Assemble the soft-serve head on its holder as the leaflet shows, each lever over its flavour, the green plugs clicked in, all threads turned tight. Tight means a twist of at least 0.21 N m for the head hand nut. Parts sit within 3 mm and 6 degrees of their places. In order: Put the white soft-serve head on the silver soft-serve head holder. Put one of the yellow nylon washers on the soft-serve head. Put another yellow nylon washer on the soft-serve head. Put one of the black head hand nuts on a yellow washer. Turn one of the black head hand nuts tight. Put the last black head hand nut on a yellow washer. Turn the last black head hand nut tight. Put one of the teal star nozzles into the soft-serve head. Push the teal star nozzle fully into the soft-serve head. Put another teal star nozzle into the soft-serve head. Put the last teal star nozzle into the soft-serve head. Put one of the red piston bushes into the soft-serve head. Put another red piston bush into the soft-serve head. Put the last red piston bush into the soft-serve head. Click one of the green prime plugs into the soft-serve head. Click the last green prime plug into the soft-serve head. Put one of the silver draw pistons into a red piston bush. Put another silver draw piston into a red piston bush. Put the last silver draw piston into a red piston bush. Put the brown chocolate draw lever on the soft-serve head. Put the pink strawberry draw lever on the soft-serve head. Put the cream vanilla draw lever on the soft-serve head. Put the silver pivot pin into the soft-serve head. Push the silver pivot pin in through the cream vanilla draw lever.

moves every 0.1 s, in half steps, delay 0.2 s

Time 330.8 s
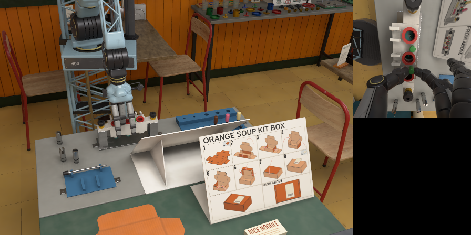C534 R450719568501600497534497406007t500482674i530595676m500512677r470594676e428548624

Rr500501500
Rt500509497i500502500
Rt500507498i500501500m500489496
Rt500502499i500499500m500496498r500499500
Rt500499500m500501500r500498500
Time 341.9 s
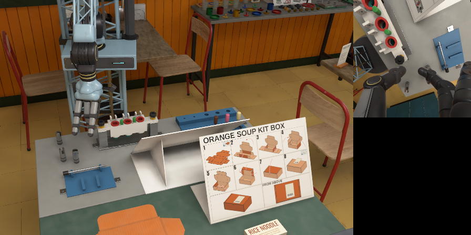C534 R421708551501600499481499402030t500472676i530623658m500525678r470623659e416547622

R431506459502538500500
R431512459502538502500
R433522459502536502500
R443542465500530500500
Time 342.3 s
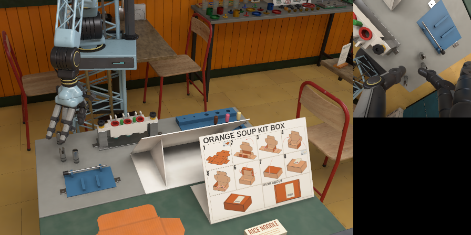C534 R406709542501600500454500411030t500472676i530623658m500525678r470623659e414551615

R456562473500522500500
R474562486500514502500
R491548495
R498526500
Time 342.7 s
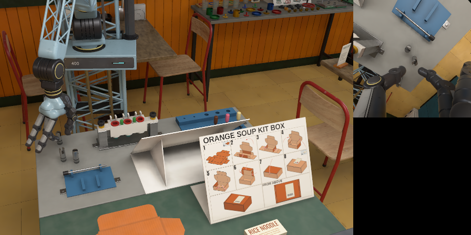C534 R395720536501600501437501422030t500472676i530623658m500525678r470623659e412559603

R498512500
hold
hold
R502500502
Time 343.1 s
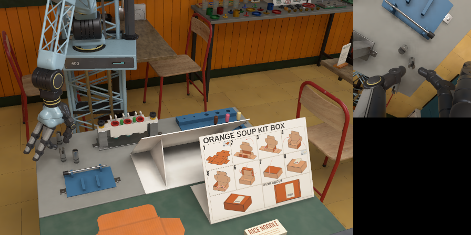C534 R394725535500600500436500423030t500472676i530623658m500525678r470623659e412561600

hold
hold
hold
R500516502
R499532504
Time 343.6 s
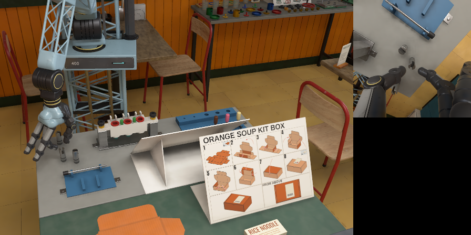C534 R394725535500600500436500423030t500472676i530623658m500525678r470623659e412561600

R499538504
R500532502
R500518502
R500506500
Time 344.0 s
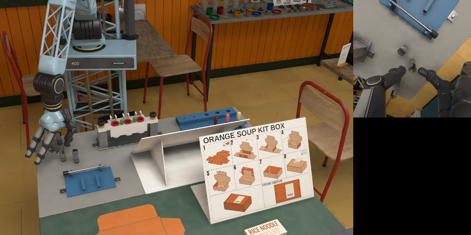C534 R394731536500600500437500423030t500472676i530623658m500525678r470623659e411565596

hold
Rt500502500m500498500r500502498
Rt500506500m500494500
hold
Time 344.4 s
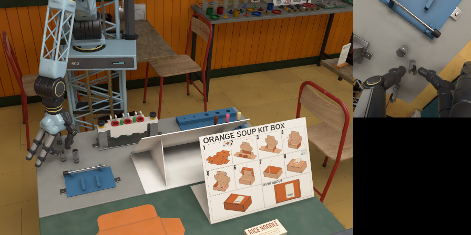C534 R394733536500600500436500423029t500472676i530623658m500525678r470623659e411565595

Rt500506500m500494500
Rt500506500m500494500
Rt500501499m500498499
Rt500505498i500500499m500491496r500501499
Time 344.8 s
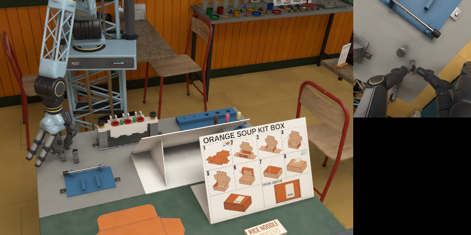C534 R394733536500600500436500423019t500478676i530623658m500520679r470622659e411565595

Rt500508496i500496503m500484493r500497502
R500496500t500512495i500492506m500481492r500493505
R502476500t500511496i500493506m500483493r500492506
R509454505500502500500i500495503m500482493r500495504
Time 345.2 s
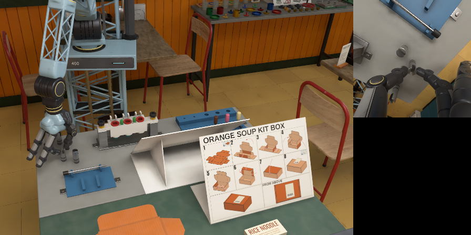C534 R394733536500600500436500423016t500479675i530615665m500519678r470615665e411565595

R531436521500504500500i500498502r500498501
R551428536500506500500i500497502
R562424542500508500500i500493504
R564424544500508500500i500494503r500502498
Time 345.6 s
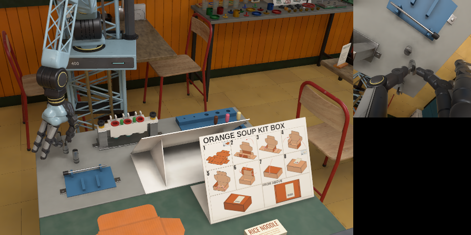C534 R400720540500600500434500425016t500479675i530610669m500519678r470606672e415557606

R566428543502508500500
R566428545502508500500i500495502
R570434545502510498500i500494503
R573442550502510498500i500493503
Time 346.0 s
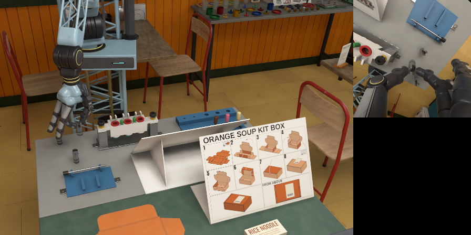C534 R414704549500600499430499429016t500479675i530602673m500518678r470602674e420546625

R579462553502510500500
R584482556502510500500
R584512556502510500500e532498529
R576534548502508500500
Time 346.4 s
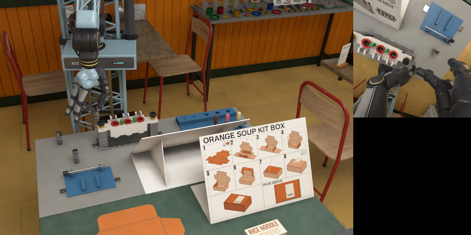C534 R431696561500600499424500435016t500479675i530596676m500518678r470602674e423541640

R550542532502506500500
R524534516
R505522507
R502510500
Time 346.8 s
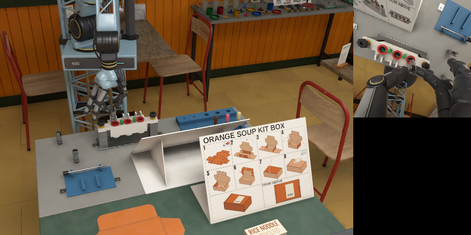C534 R443703568500600500421500438016t500479675i530596676m500518678r470602674e430543639

R500502500
R498500500
hold
hold
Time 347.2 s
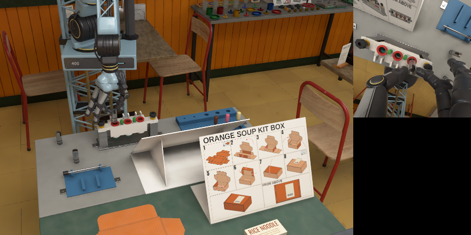C534 R443705569500600500421500438016t500479675i530596676m500518678r470602674e430543638

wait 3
R502500502
R502502502498498498500
R502504502
R500506502498498500500
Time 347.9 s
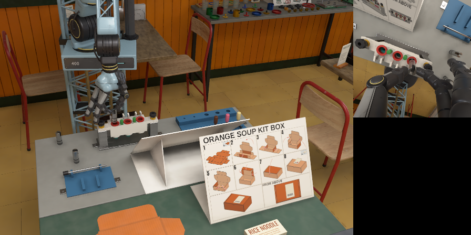C534 R443705569500600500421500438016t500479675i530596676m500518678r470602674e430543638

R500510500
R500512500
R498512500
R498510500
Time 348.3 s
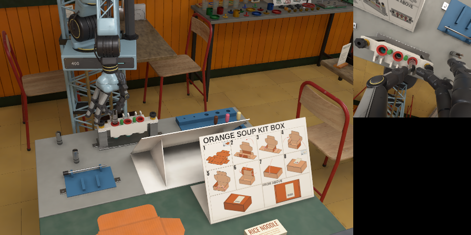C534 R443707569501600499422500437016t500479675i530596676m500518678r470602674e431544637

R500510500
R500510500
R500510500
R500510502
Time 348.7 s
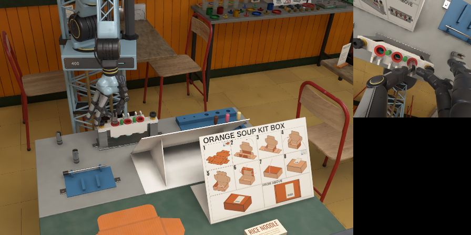C534 R443709569501600499422500437016t500479675i530596676m500518678r470602674e432545635

R500510502
R500510500
R500510500
R500510500
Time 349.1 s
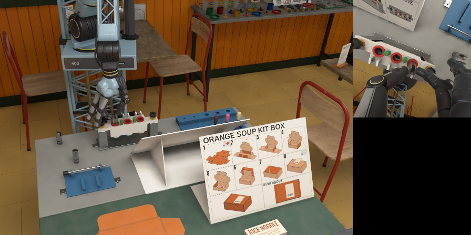C534 R443712569501600499422500437016t500479675i530596676m500518678r470602674e433546633

R500510500
R500510500
R500512500
R498512500
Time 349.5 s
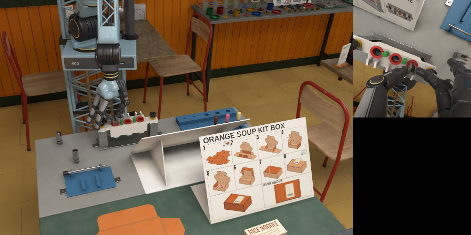C534 R443714569501600499422500437016t500479675i530596676m500518678r470602674e434547631

R498508500
R500504500
hold
hold
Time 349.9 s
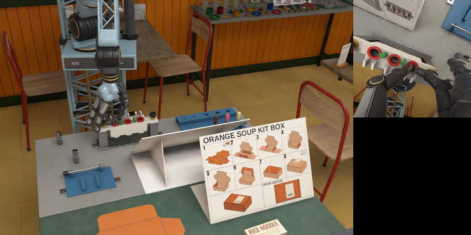C534 R443717569501600499422500437016t500479675i530596676m500518678r470602674e434548629

Rt500509497i500499501m500485494r500506497
Rt500504499m500494498r500502499
Rt500499500i500500499m500501500r500499500
Ri500500499
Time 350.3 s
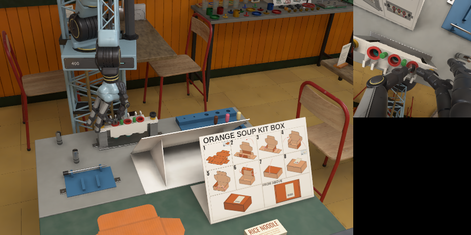C534 R443717569501600499422500437016t500479675i530595676m500519678r470604673e434548629

Rt500499500r500498501
Rt500499500i500501500m500500499
Rt500497500i500506498m500502500r500505498
Rt500495500m500504500
Rr500502499
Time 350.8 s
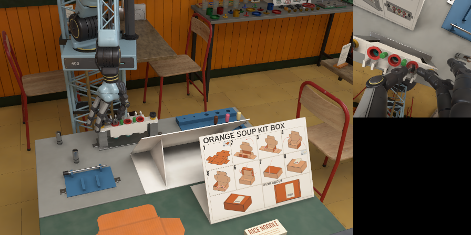C534 R443717569501600499422500437020t500478676i530596675m500521678r470602674e434548630

Rt500496500m500502500r500501500
Rt500498500
R498482500t500500499
R496460497t500500499i500503498m500501500r500503498
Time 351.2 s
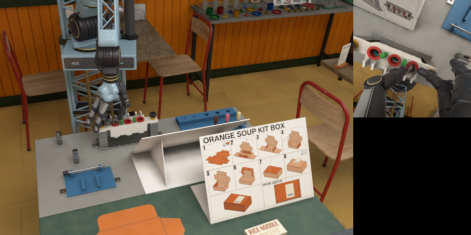C534 R443717569501600499422500437028t500473676i530600674m500524678r470606672e434548630

R479450481500492500500t500500501i500513492r500508494
R456454457500482500500t500499501i500518489r500511492
R437478436500474500500i500517488r500509494
R428504428502470502500i500511491r500515488
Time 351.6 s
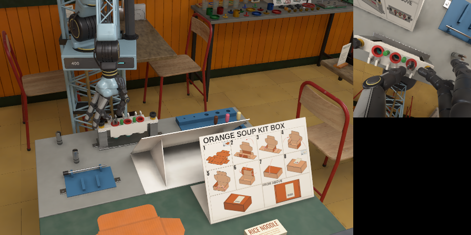C534 R440708566501600499425500434029t500473676i530608669m500525678r470608670e429545634

R424518426502470502500i500505495r500510492
R426522426500470500500i500506495r500507494
R424520428498470500500r500504496
R426522428498470502500i500504497
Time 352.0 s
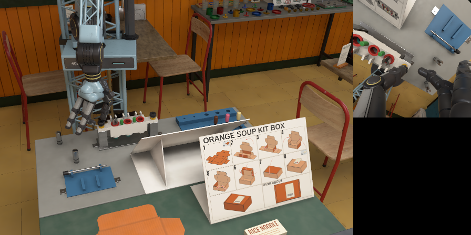C534 R425709551500600500441500419030t500472676i530618663m500525678r470622660e423549621

R437538436500474502500i500503497r500504496
R449556450500480500500
R468556471498488500500
R486544488
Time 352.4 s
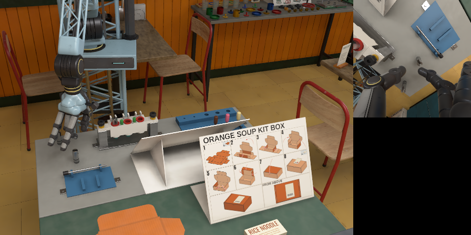C534 R410716536500600501459501409030t500472676i530623658m500525678r470621660e416557606

R498526498
R502514500
hold
hold
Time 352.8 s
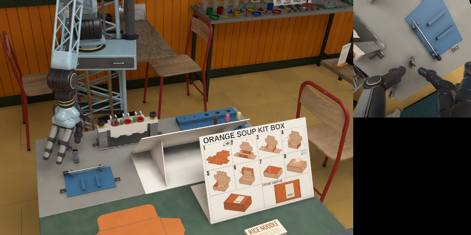C534 R407725533500600500463500407030t500472676i530624657m500525678r470622660e415561601

R500500500
hold
hold
R500516502
R500532502
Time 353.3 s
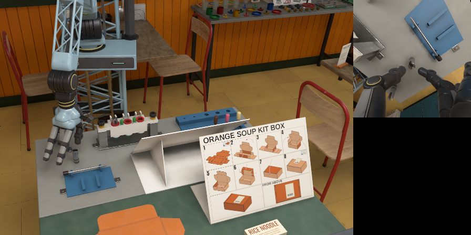C534 R407725533500600500463500407030t500472676i530624657m500525678r470622660e415561601

R500538502
R500530500500498500500
R500518502
R500506500500500500500
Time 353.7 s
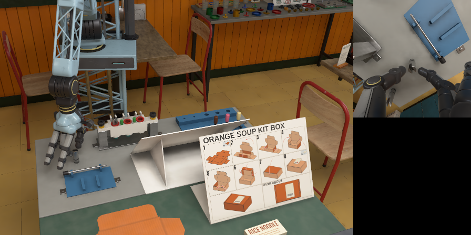C534 R407732534500600500463500407030t500472676i530624657m500525678r470622660e415565596

R500500500
Rt500502500m500498500r500503497
Rt500505500m500495500
Rt500505500
Rt500505500m500495500
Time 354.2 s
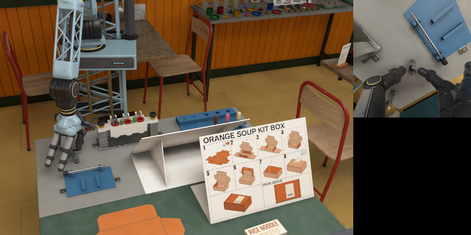C534 R407733534500600500463500407028t500473676i530624657m500524678r470621660e415565596

Rt500505500m500495500
Rt500505500m500498500
Rt500502499m500496498
Rt500506497i500495505m500489495r500501499
Rt500510496i500493506m500482493r500496503
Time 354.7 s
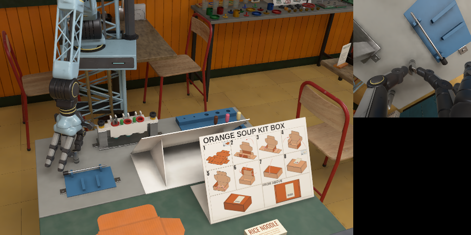C534 R407733534500600500463500407018t500479676i530624657m500520679r470621660e415565596

Rt500511496i500493506m500482493r500493505
R500494500t500511496i500492506r500493505
R502476502500498500500i500492506r500496503
R509454507500492500500i500492506r500499500
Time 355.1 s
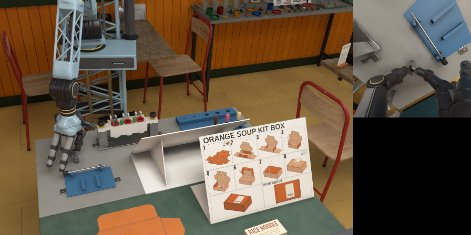C534 R407733534500600500463500407016t500479676i530617664m500518677r470610669e415565596

R524438518500480500500i500492505r500501499
R538434528500470500500i500492505r500501499
R545434533500464500500
R547436534500462500500i500493504
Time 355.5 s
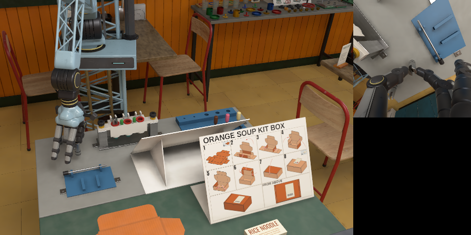C534 R412721537500600500476500403016t500479676i530607671m500518677r470604673e415557606

R545440533502462500500
R547446534502462500500
R545454533502462500500i500497501
R545460533502464500500
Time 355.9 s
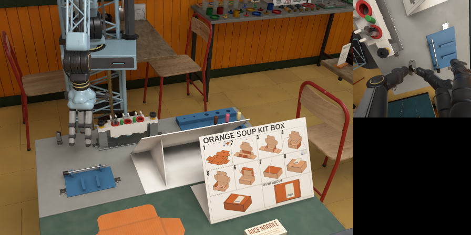C534 R422708544500600499504499400016t500479676i530600674m500518677r470603673e415549619

R545468533500464500500i500497501
R547474534500462500500i500496501
R545480533502462500500
R546484531502462498500
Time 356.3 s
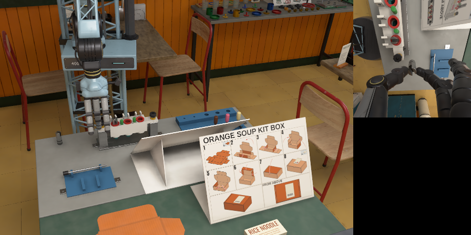C534 R432701552500600499532499405016t500479676i530596676m500518677r470603673e415544627

R545488533500464498500
R547490534500464500500
R547494534500462500500
R546496531500462500500
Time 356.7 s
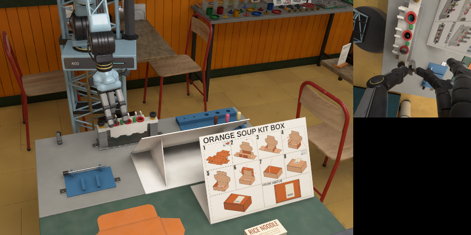C534 R442698559500600500557500418016t500479676i530594676m500518677r470603673e415542632

R545498533500464500500
R545498533502464500500
R545500533502462498500
R545500533500462498500
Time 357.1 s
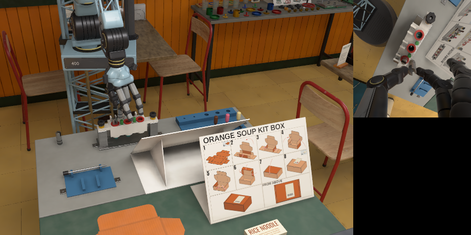C534 R452698566500600500578500437016t500479676i530594676m500518677r470603673e417541635

R545500535500464500500
R545500533500464500500
R546508531500464498500
R542518531500466498500
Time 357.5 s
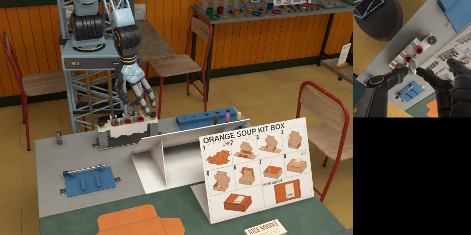C534 R462698574500600500592500462016t500479676i530594676m500518677r470603673e418541637

R529530521500476500500
R515534508500488500500e523512479
R503524505
R500510502
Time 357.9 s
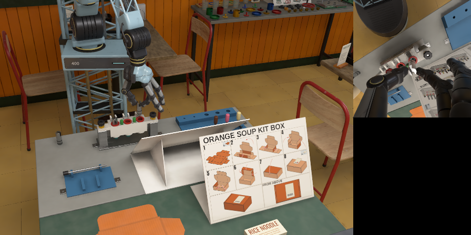C534 R469704578500600500598500479016t500479676i530594676m500518677r470603673e422543633

R498502502
hold
R500500500
hold
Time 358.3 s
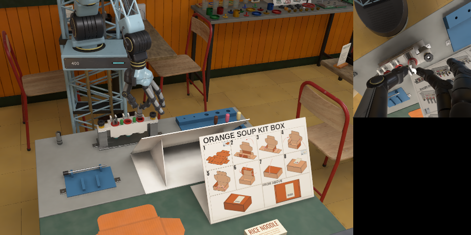C534 R469705578500600500598500479016t500479676i530594676m500518677r470603673e423543633

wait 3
R500500498502498500500
R501500492
R500502488504498499500
R499504492
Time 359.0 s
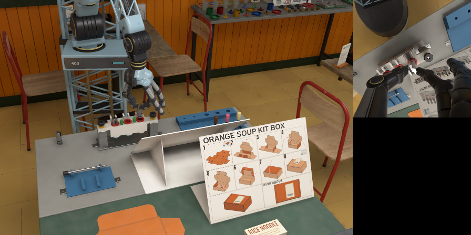C534 R469705578500600501598500480016t500479676i530594676m500518677r470603673e423544632

R501508496
R502510500
R500510500
R498510500
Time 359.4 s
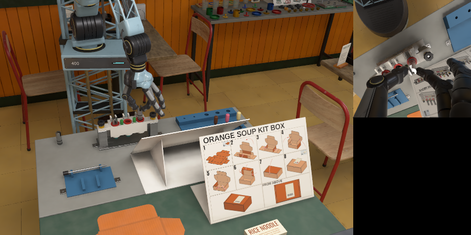C534 R469707577501600502598500481016t500479676i530594676m500518677r470603673e423545629

R498510500
R500512500
R500512500
R500510500
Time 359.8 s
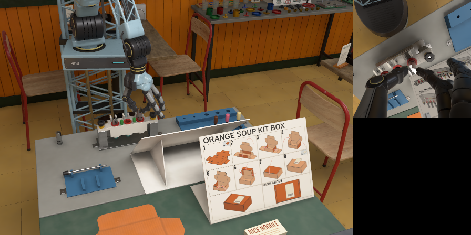C534 R469710577501600502598500481016t500479676i530594676m500518677r470603673e424546627

R500510500
R500510500
R500510500
R500498502
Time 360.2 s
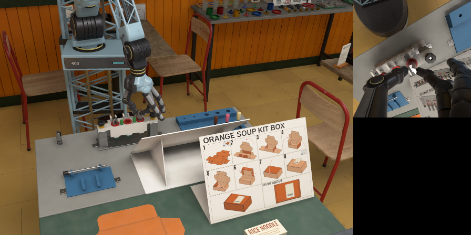C534 R469712576501600502598500481016t500479675i530594676m500519677r470603673e425547626

hold
hold
hold
hold
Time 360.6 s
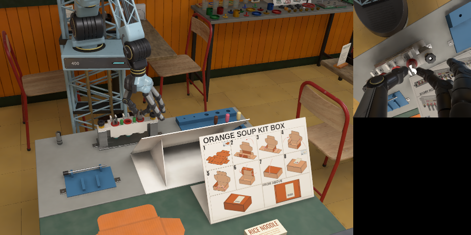C534 R469712577501600502598500481016t500479675i530594676m500518677r470603673e425547626

hold
R500502500
R500504502500502500500
R500506502500516500500
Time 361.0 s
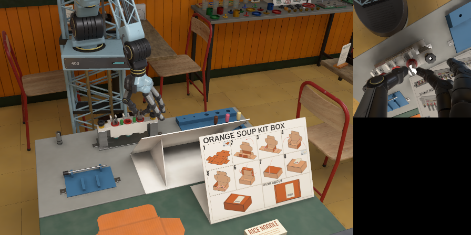C534 R469712577501600502598500481016t500479675i530594676m500518677r470603673e425547626

R500506502500530500500
R500506502502536500500
R498506502500538500500
R498504502500538500500
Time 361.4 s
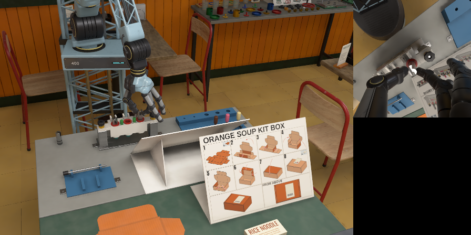C534 R469712577501600502593500463016t500480675i530594676m500519677r470603673e426547626

R498504502500538500500
R500506502500538500500
R500504502500532500500
R500504502500506500500
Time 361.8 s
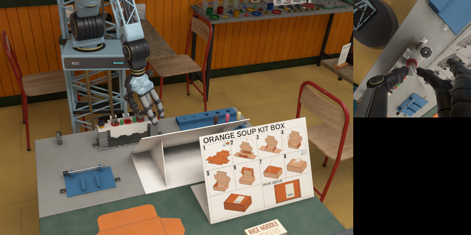C534 R469712577502600502579500439016t500480675i530594676m500519677r470603673e428547628

R500506500500480500500
R500504500500466500500
R500504502500462500500
R500504502500462500500
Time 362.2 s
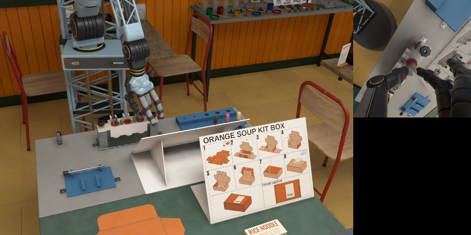C534 R469712577502600502584500445016t500480675i530594676m500519677r470603673e428547628

R500504502500462500500
R500506500500462500500
R500504500500464500500
R500504500500478500500
